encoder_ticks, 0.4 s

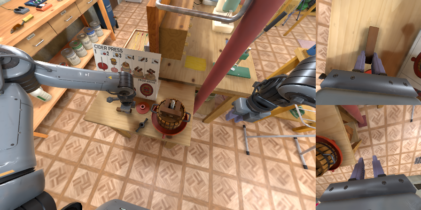R joints 135 43 -131 112 -72 27 -28, 458 -268 204, 0 0 -100, -1 -100 0, 26. L joints 109 34 -131 107 -68 4 75, 453 270 23, -2 20 -98, 99 11 0, 22. Torso joints 551. Base. Camera 222 15 645, 45 11 -89, 24 -97 0
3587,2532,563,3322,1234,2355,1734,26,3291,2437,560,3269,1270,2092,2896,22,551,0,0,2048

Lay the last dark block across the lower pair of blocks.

3586,2532,563,3322,1234,2355,1735,26,3305,2440,566,3276,1258,2103,2897,0,551,0,0,2048
